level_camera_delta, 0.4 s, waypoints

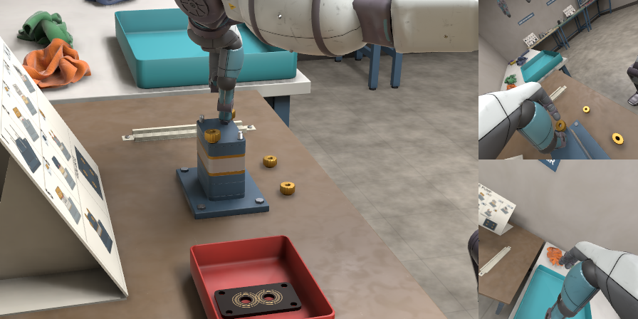R 57 139 1794, 0 100 0, -99 -1 -13, 119, tips 21 -14 152, 30 130 154, 6 130 155. L -18 451 1236, 1 100 -2, 1 -2 -100, 15, tips 21 -33 153, 23 -83 155, 9 -54 92. Camera 585, 0 40 92, 100 -1 0

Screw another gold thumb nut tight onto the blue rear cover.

R500501501500500500500 L500500499501425502501t500500500i500500500m499500499
